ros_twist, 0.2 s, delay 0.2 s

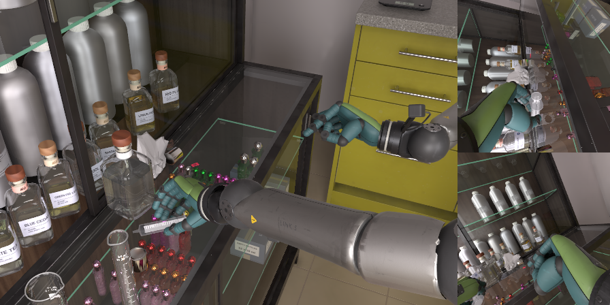R 585 -13 125, 80 52 -30, 60 -73 33, 0, tips 21 44 80, 18 46 124, 6 43 75, -10 40 66, -23 38 60. L 772 231 29, 64 26 -72, -43 90 -5, 14, tips 14 -32 124, 21 -62 126, 4 -61 125, -12 -56 122, -28 -57 109. Camera 443 760 645, 30 -75 -59, -93 -38 0

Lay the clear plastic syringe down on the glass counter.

right_twist: {linear: {x: 0.000, y: 0.000, z: 0.000}, angular: {x: 0.00, y: 0.00, z: 0.00}}
right_gripper: {position: 0.000}
right_thumb: {thumb_x: 0.000, thumb_y: 0.000, thumb_z: 0.000}
right_index: {index_x: 0.000, index_y: 0.000, index_z: 0.000}
right_middle: {middle_x: 0.000, middle_y: 0.000, middle_z: 0.000}
right_ring: {ring_x: 0.000, ring_y: 0.000, ring_z: 0.000}
right_little: {little_x: 0.000, little_y: 0.000, little_z: 0.000}
left_twist: {linear: {x: 0.002, y: 0.000, z: -0.015}, angular: {x: -0.05, y: -0.04, z: -0.04}}
left_gripper: {position: 0.000}
left_thumb: {thumb_x: 0.000, thumb_y: 0.000, thumb_z: 0.000}
left_index: {index_x: 0.000, index_y: 0.000, index_z: 0.000}
left_middle: {middle_x: 0.000, middle_y: 0.000, middle_z: 0.000}
left_ring: {ring_x: 0.000, ring_y: 0.000, ring_z: 0.000}
left_little: {little_x: 0.000, little_y: 0.000, little_z: 0.000}
